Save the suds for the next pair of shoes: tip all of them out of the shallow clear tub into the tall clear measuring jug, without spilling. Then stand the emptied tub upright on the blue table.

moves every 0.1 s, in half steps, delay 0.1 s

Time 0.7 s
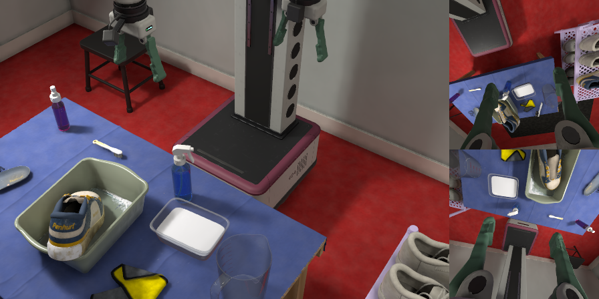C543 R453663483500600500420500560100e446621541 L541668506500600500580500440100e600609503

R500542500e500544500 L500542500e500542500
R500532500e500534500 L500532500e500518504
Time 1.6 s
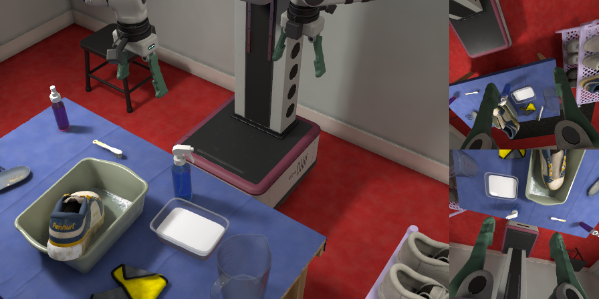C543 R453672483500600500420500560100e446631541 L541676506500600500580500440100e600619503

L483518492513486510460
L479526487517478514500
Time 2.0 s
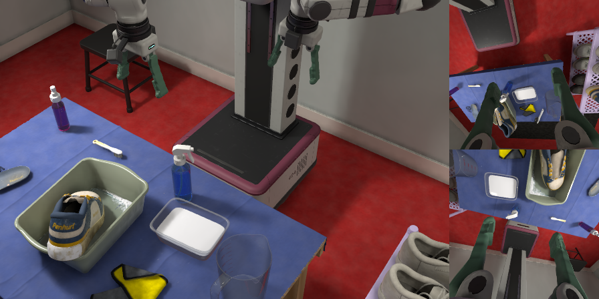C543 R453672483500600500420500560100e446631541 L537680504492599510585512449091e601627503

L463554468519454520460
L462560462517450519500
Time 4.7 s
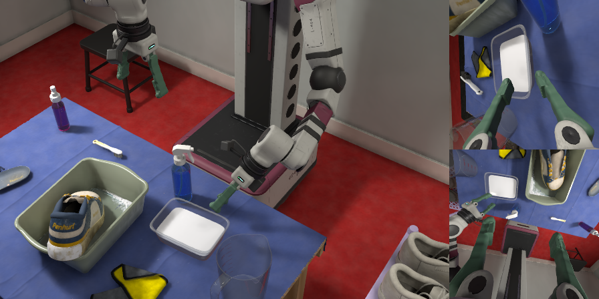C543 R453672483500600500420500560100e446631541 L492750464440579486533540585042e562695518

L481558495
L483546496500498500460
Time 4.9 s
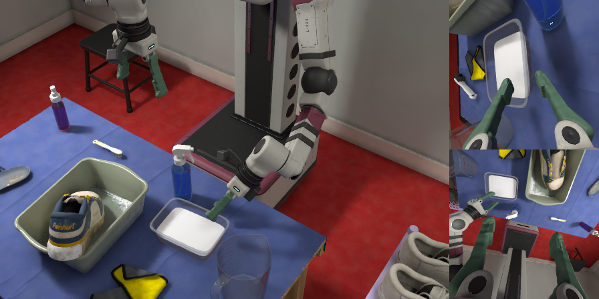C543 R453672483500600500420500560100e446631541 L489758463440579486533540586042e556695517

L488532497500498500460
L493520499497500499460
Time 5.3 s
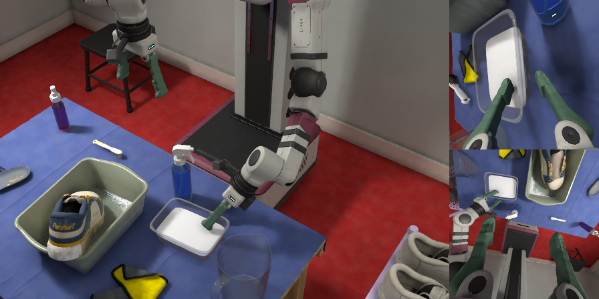C543 R453672483500600500420500560100e446631541 L487764463440579485532541585040e550695516

L502500499502500499463
hold
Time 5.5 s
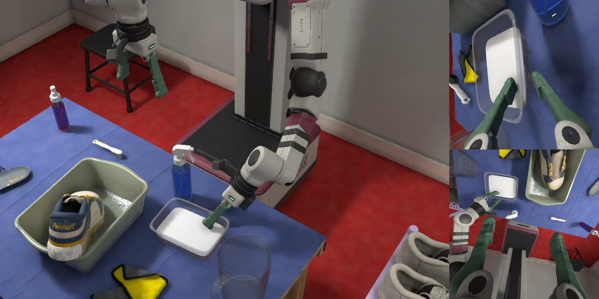C543 R453672483500600500420500560100e446631541 L487764463440579485532541585025e550695516

L500500500500500500500
hold
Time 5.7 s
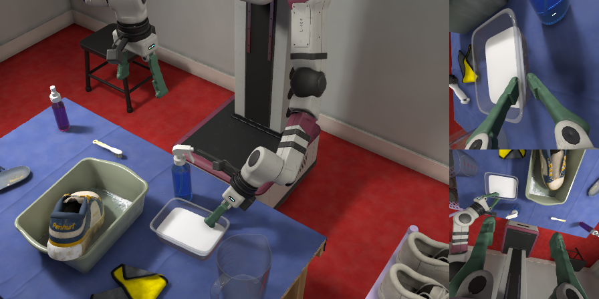C543 R453672483500600500420500560100e446631541 L487764463440579486533540586007e549695516

hold
hold
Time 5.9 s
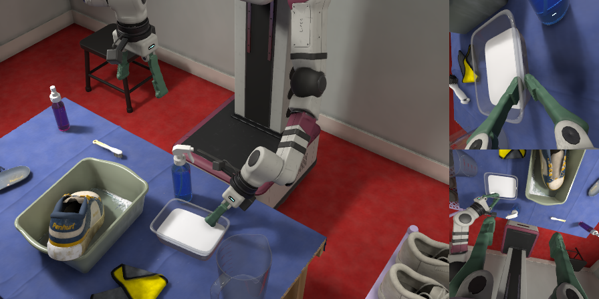C543 R453672483500600500420500560100e446631541 L487764463440579486533540586004e549695516

L500492500
L500484500
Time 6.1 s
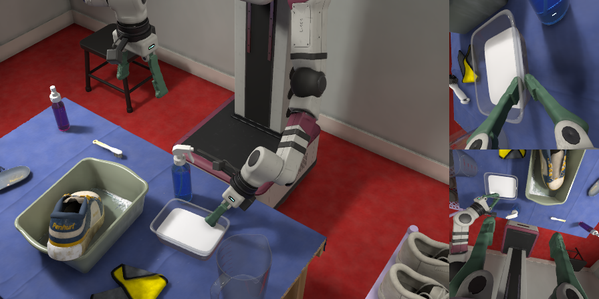C543 R453672483500600500420500560100e446631541 L487764463440579486533540586004e549695516

L497472499
L498460501
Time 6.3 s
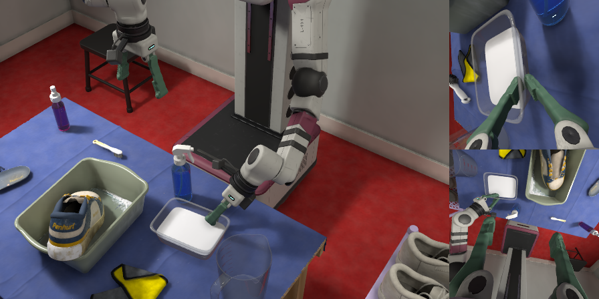C543 R453672483500600500420500560100e446631541 L487762463441580486533540586003e550695516

L500442500
L502430499
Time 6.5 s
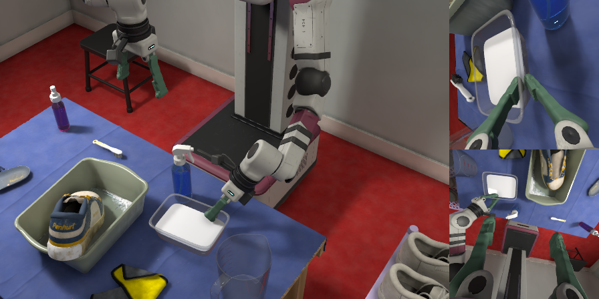C543 R453672483500600500420500560100e446631541 L487757463441580486533540586003e552695516

L500420500
L499410498
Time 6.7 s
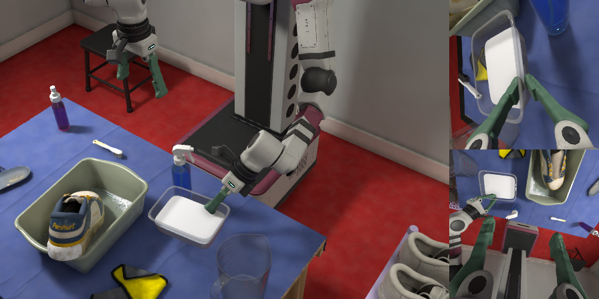C543 R453672483500600500420500560100e446631541 L487749462441580485533540586003e556695516

L502404495499496503500
L503402492499490503500
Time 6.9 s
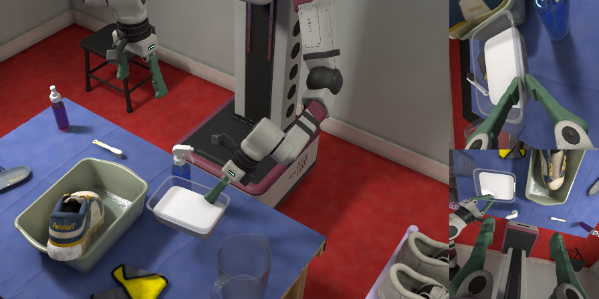C543 R453672483500600500420500560100e446631541 L487739462441580485532540586003e559694515

L505408485500482504500
L508420477500474504500
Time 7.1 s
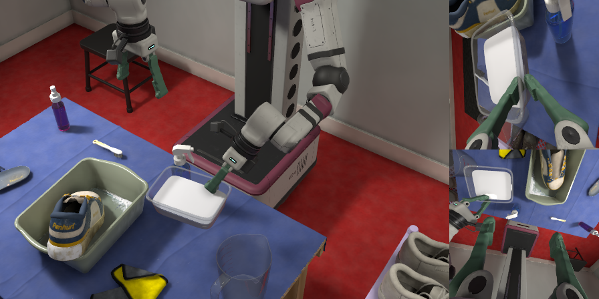C543 R453672483500600500420500560100e446631541 L488729461442580482527540587003e562691513

L513444469504470505500
L515466459508472508500
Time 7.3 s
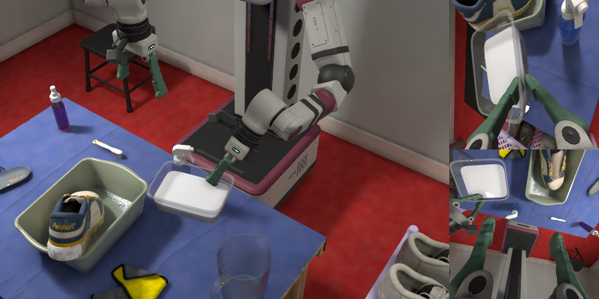C543 R453672483500600500420500560100e446631541 L489721458444579476517540590003e565689510

L519484453508476509500
L523498451506480508500
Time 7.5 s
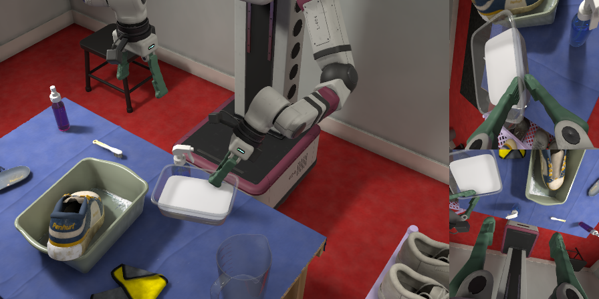C543 R453672483500600500420500560100e446631541 L491719453445579473506536593003e566686507

L522504456502488506500
L517504464502494504500
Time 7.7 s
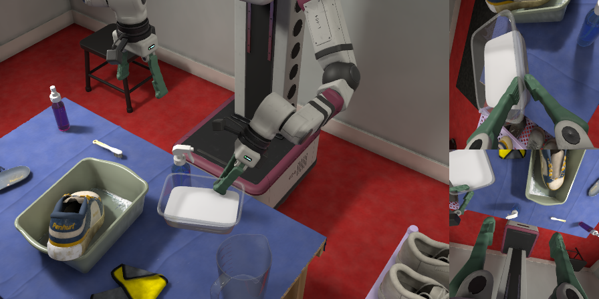C543 R453672483500600500420500560100e446631541 L494720448444578472499533594003e567684505

L512504477
L507502486
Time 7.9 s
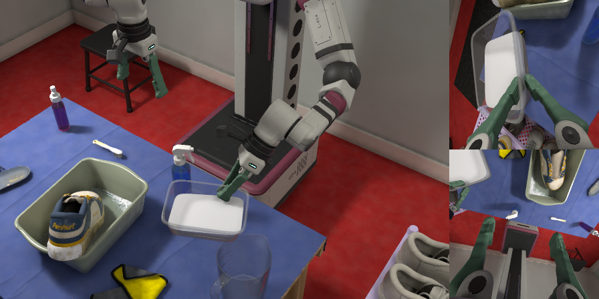C543 R453672483500600500420500560100e446631541 L495720444444578472498532595003e566683504

L504498494
hold
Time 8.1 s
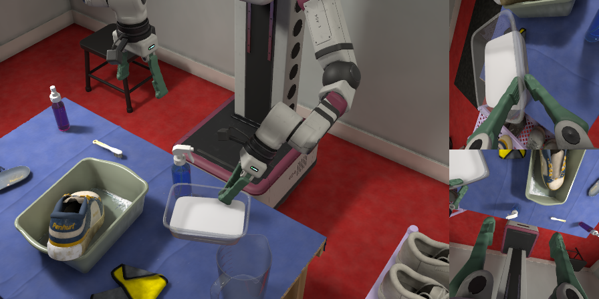C543 R453672483500600500420500560100e446631541 L496721443444578472497532595003e566683503

hold
L501498502497500503500
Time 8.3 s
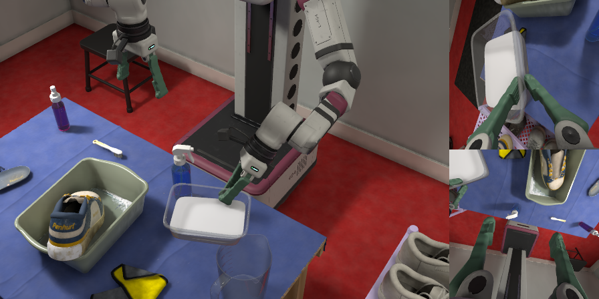C543 R453672483500600500420500560100e446631541 L496721443444578472497532595003e566683503

hold
hold
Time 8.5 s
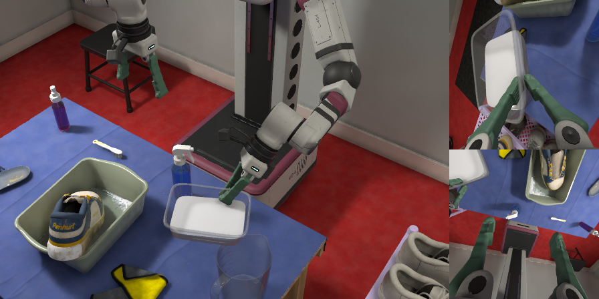C543 R453672483500600500420500560100e446631541 L496721443444577471497533594003e566683503

hold
hold
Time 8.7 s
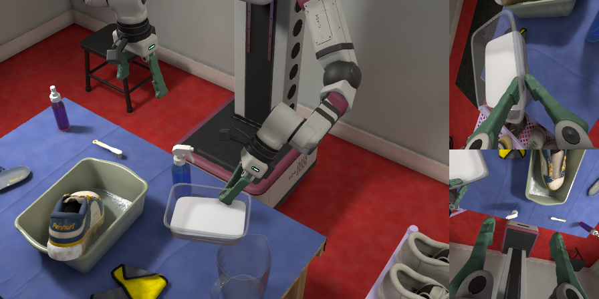C543 R453672483500600500420500560100e446631541 L496721443443577471497533594003e567683503

hold
L499494503
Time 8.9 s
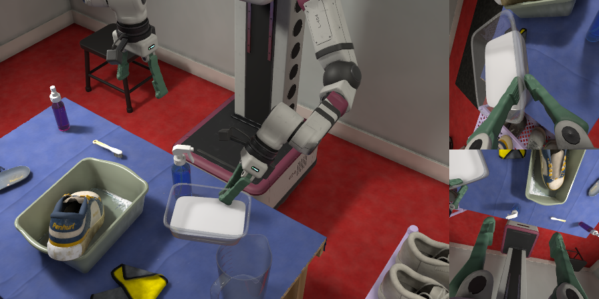C543 R453672483500600500420500560100e446631541 L496721443443577471497533594003e567683503

hold
hold
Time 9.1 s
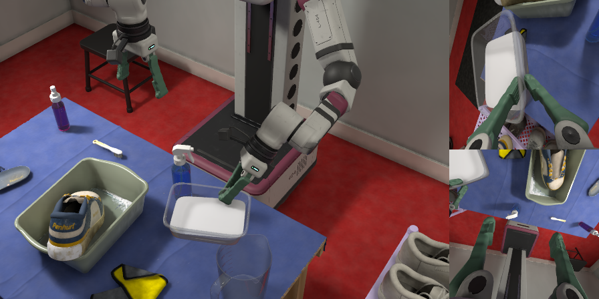C543 R453672483500600500420500560100e446631541 L496721443443577471497533594003e567683503

hold
L497494499501498502500
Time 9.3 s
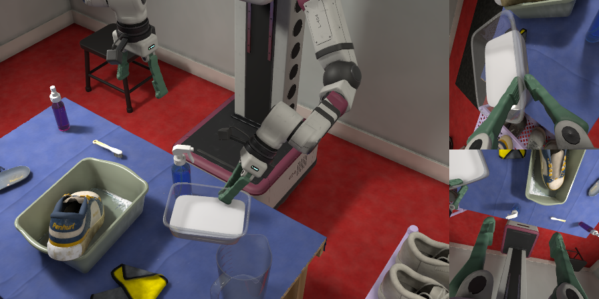C543 R453672483500600500420500560100e446631541 L496721443443577472497533594003e567683503

L496492500504494505500
L493488499506492508500
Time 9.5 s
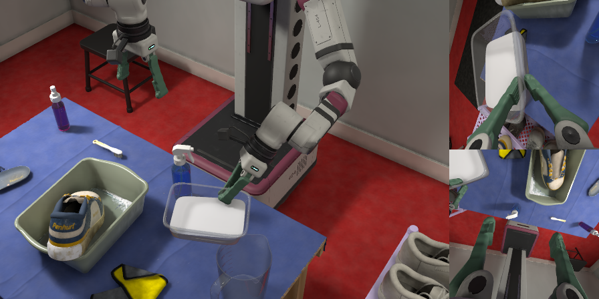C543 R453672483500600500420500560100e446631541 L496720443443577472496531595003e566683503

L493486499507492512500
L492486497509492511500
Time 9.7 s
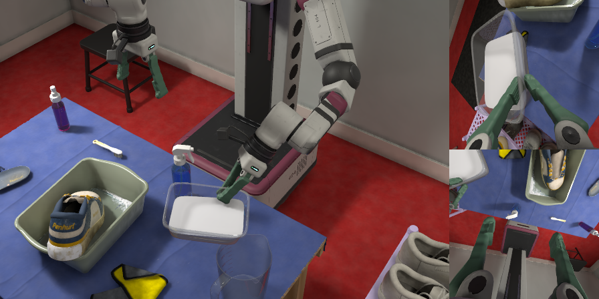C543 R453672483500600500420500560100e446631541 L495719443442576473492528596003e566682503

L492486497509492511500
L493488499507492510500
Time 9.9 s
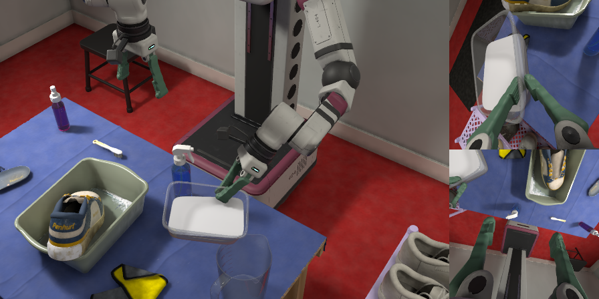C543 R453672483500600500420500560100e446631541 L494718442439575474488523597003e566682502

L495488498503494507500
L496490500502496506500
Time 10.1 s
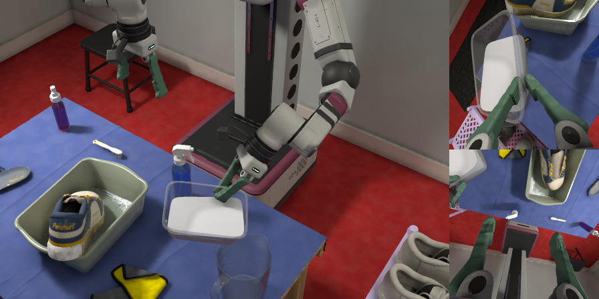C543 R453672483500600500420500560100e446631541 L493717442438574474484520597003e565682502

L498494501502496504500
L498496501
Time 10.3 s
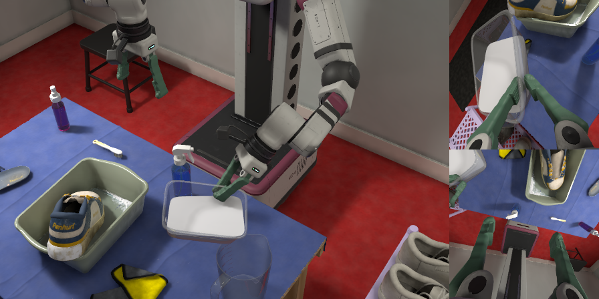C543 R453672483500600500420500560100e446631541 L493717442437573475482518597003e565682502

L498494501499500503500
L500494500499500503500
